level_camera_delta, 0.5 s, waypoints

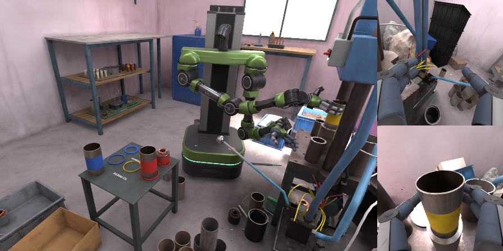R 778 388 1030, 89 18 -42, -43 0 -90, 71, tips 0 -42 145, 12 46 147, -12 46 146. L 511 556 929, -2 11 -99, -97 -23 -1, 86, tips 0 52 145, 12 -51 147, -12 -51 147. Base. Camera 1119, 2 45 89, 100 -4 0

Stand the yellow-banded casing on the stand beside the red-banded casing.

R497476500500500500485t500536489i500467494m500467494 L444561507525499490501t500499501i500500500m500499500 B500500500
